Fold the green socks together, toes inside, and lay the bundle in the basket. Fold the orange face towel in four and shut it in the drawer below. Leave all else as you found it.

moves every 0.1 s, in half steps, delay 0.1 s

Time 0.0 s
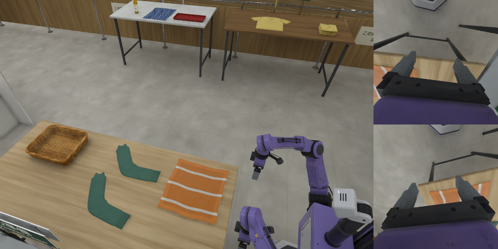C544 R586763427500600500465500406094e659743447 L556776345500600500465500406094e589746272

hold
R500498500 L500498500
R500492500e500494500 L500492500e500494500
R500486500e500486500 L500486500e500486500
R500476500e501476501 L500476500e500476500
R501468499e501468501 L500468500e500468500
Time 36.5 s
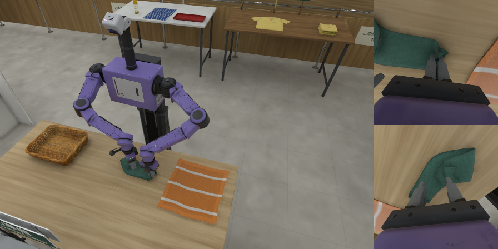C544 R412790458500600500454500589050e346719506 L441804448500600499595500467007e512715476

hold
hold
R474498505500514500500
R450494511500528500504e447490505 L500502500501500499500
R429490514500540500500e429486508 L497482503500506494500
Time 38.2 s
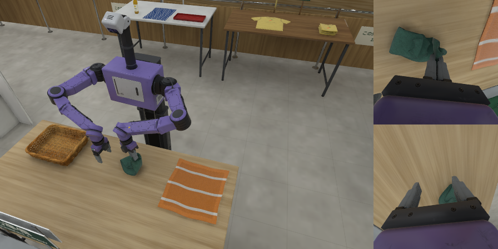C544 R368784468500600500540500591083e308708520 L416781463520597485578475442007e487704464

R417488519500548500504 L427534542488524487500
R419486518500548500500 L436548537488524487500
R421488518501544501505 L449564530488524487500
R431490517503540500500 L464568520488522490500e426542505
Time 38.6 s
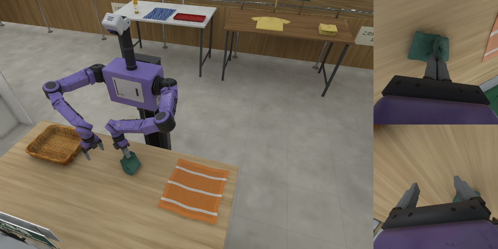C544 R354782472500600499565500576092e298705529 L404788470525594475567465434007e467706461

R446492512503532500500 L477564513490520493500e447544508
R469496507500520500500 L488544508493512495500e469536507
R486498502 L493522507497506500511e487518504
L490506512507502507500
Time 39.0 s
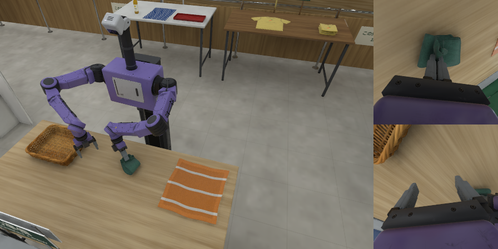C544 R345780474500600500577500564092e293703536 L400797472527591468558458430007e457712462

L482502522518502516514
L473500533525500521500
L466500540527500524500
L463498545526500522500e523524501
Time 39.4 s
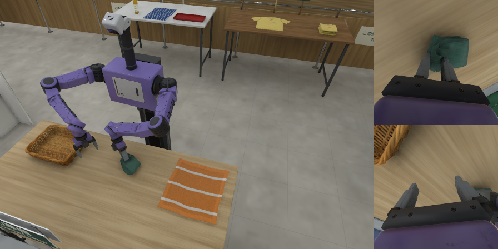C544 R345780474500600500577500563092e293702536 L396798476519595477561470426030e459714462

L464490544523500519500e520522501
L478466529516502515500e520498498
L501444507511506509506e531478496
L541444479507516505500e570472496
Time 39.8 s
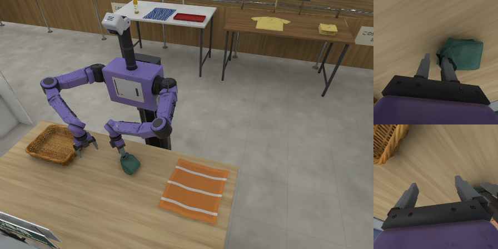C544 R345780474500600500577500563092e293702536 L391795483508599489563487423030e462717462

R501500501 L578462461506526503509e609484503
L603482446504534502500e630494514
L613498443504536502507e639502527
L613506440504538502500e636502538
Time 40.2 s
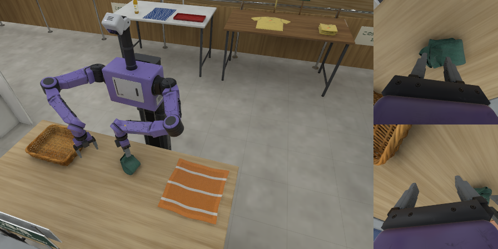C544 R345780474500600500577500563092e293702536 L404788476505600492550490414050e478714462

R503500500 L613508440504538502507e629502549
R526502498 L613508440503538500500e621500558
R555504498 L614508441503538500506e609494563
R592508497 L616510440503538500500e600494568
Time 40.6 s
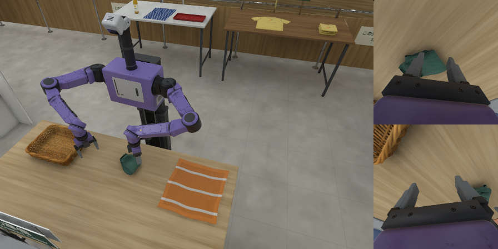C544 R347780474500600500577500563092e294702535 L423789465502600493529493405063e501714470

R616510497e561504433 L616510440503540500507
R629512496e572506428 L614508438504540499500
R635512496e579510430 L614508438504540499507
R635512496e589510432 L614508438504538499500
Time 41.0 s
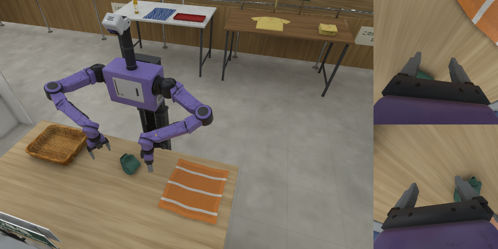C544 R367782472499600500577500563092e303703525 L443791454500600496506496400077e518713481

R635512496e596512436 L614508441504538499507
R635512496e600508443 L613508440504538499500
R630510497e600510452 L609506441504538499510
R612510498e591512460 L593506450503532500500
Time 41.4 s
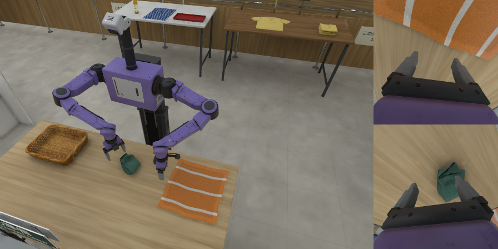C544 R390785471499600500577500563092e319704513 L463793443500600499484499401094e526711490

R588508498e573510473 L571504462503526500500
R552504498e543508488 L542502478
hold
L504498499499502499500
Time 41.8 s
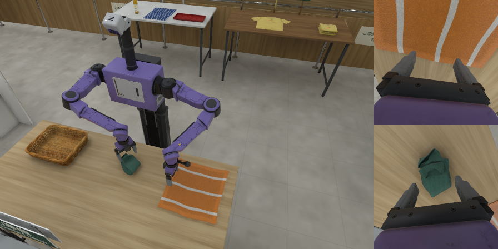C544 R404786471499600500577501563092e332706507 L474793437499600501470500405094e529710494

hold
hold
L500500500
R502514496
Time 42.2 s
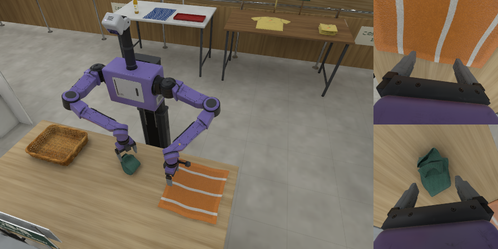C544 R404786471500600500577500563092e333706507 L474793437500600500470500405094e529710494

R502542490
R501568486
R502586485e521556500
R502584487e518558502
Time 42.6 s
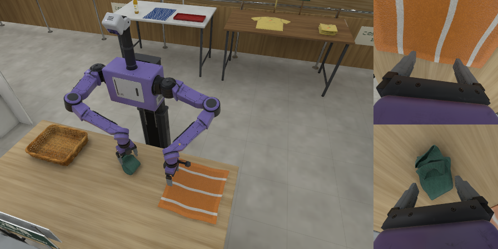C544 R404793469500600500577500563092e335709507 L474793437500600500470500405094e529710494

R502570493
R500546497
R499522499500498500500
R497510500500498500490 L500500500
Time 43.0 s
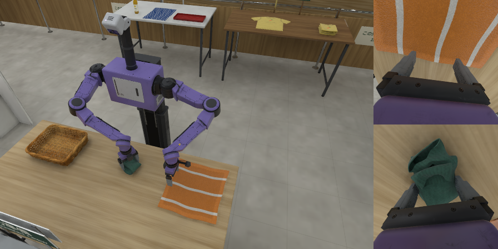C544 R405804468500600500577500563092e338718507 L474793437500600500470500405094e529710494

R496508498500500500490
R496508498499502501490
R494508497500500503490
R494506497498500504490
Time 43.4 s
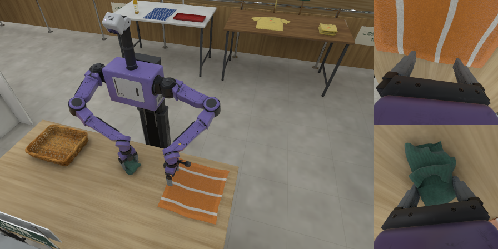C544 R405804468502600500577499564073e337718507 L475793437500600500470500405094e529710494

R496506498498500504490
R496506498498502504490
R496506498500502503490
R494504497500502503490
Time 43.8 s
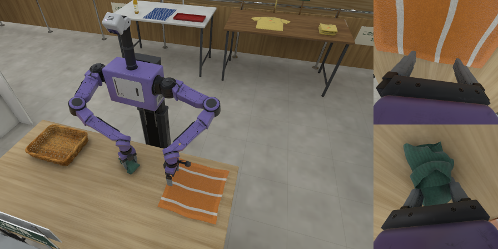C544 R405804468501600500577499564054e338718507 L475793437500600500470500405094e529710494

R494504497500500503490
R494504497500500503490
R497502500499500501490
R497502500499500501490
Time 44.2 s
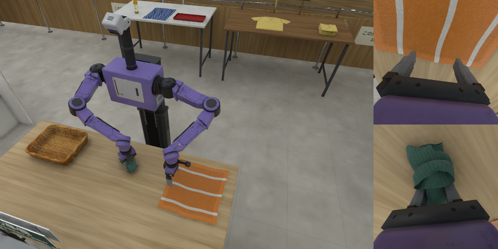C544 R405804467500600500577500564034e338718507 L474793437500600500470500405094e529710494

R499502501500500500490
R499500501500500500490
R494482503500498500500
R487456504500496500500e479474500
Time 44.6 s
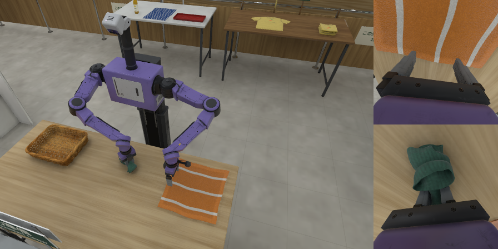C544 R405804467500600500577500564025e338718507 L474793437500600500470500405094e529710494

R474422507500492500500e460456504
R464396508500488500500e450442508
R446388515501484501500e433434515
R431392520501484501500e424434526
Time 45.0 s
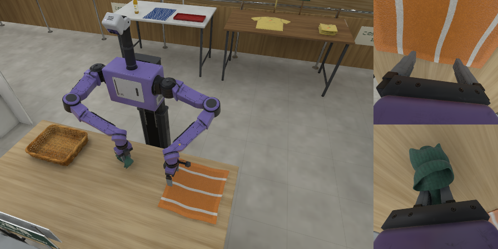C544 R400791469500600499574500567024e332711508 L474793437500600500470500405094e529710494

R413410523501482501500e411444539
R396428525503482500500e404458550
R383454529503484500500e398474561
R374474531501484501500e395490572
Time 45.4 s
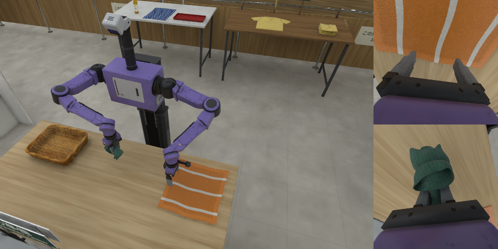C544 R385776473500600499566500575024e317701514 L475793437500600500470500405094e529710494

R370488533500484500500e403496578
R368496531501486501500e407504585
R368500531501486501500e415504591
R368500531501486501500e425512593
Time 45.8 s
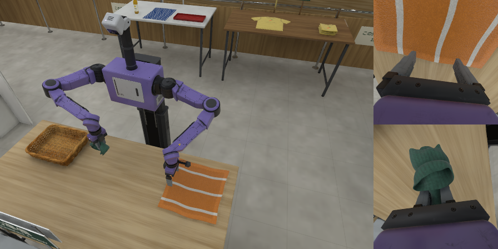C544 R363774478500600499560500580024e300700527 L474793437500600500470500405094e529710494

R368500531501486501500
R368500531501486501500
R370502533501486501500
R370502533501484501500e456514603
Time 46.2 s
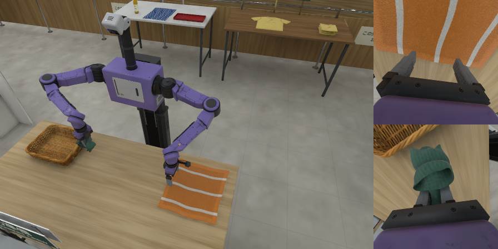C544 R341774484500600500553500585024e288702544 L474793437500600500470500405094e529710494

R370500533500484500500e464516603
R368500531500486500500e473516595
R368500531501486501500e481512588
R371502531501486501500
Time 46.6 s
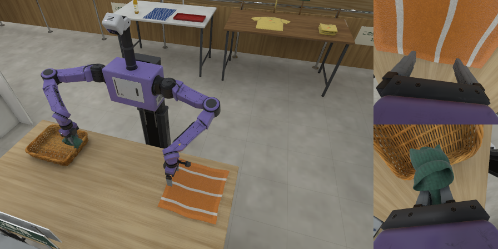C544 R318774490501600499545500589024e282704562 L474793437500600500470500405094e529710494

R371502531501486501500
R371500531501486501500
R373500530500486503500
R376500530499486501503
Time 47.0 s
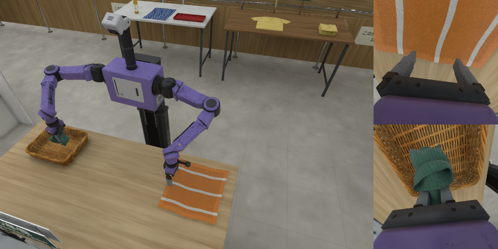C544 R296774496500600500537500593024e280705575 L474793437500600500470500405094e529710494

R391500526500488500500
R411500522500490500497
R444500513
R473500506
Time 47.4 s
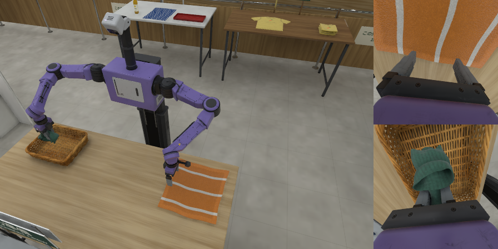C544 R278774500501600500531500595025e280706583 L474793437500600500470500405094e529710494

hold
hold
hold
hold
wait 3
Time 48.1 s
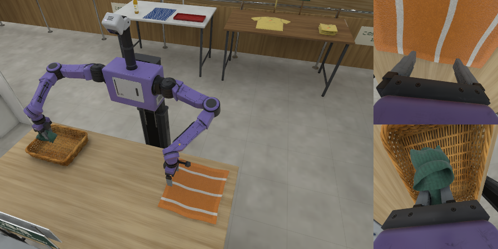C544 R276774501500600500530500595025e280706584 L474793437500600500470500405094e529710494

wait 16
R510524502
R522552504
R536586507
R542604507
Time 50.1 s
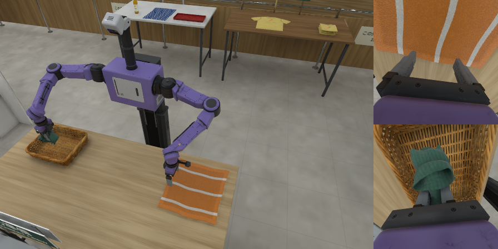C544 R278779501500600500530500595025e280706583 L474793437500600500470500405094e529710494

R536604507
R524592505e501522480
R511570503e501520483
R504550502e501516486
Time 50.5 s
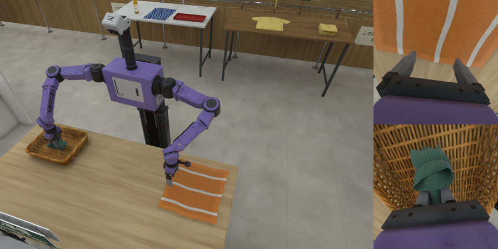C544 R284797502500600500530500595025e280709580 L474793437500600500470500405094e529710494

R501528501e500506492
R500510500500500500523e500502497
Re500500500
R500496500500500500534
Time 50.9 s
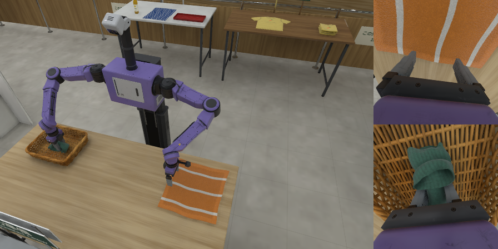C544 R284801502500600500530500595048e280711578 L474793437500600500470500405094e529710494

R500492500
R500486500500500500516
R500470500
R500450500
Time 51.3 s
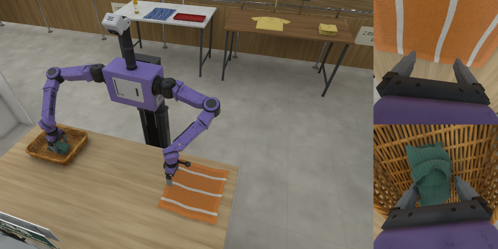C544 R284800502500600500530500595090e280711578 L474793437500600500470500405094e529710494

R500424500
R500406500
R500400500
R500408500
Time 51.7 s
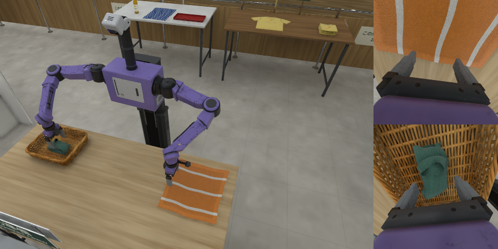C544 R284787502500600500530500595090e280708582 L474793437500600500470500405094e529710494

R501438501
hold
R500492500
hold
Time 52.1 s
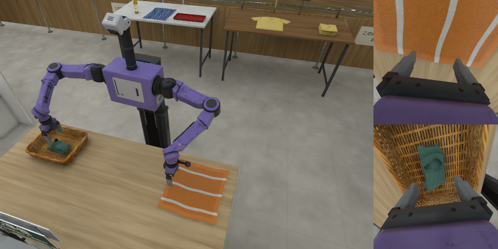C544 R284777502500600500530500595090e281706585 L474793437500600500470500405094e529710494

hold
hold
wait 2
L500526500
L500552500
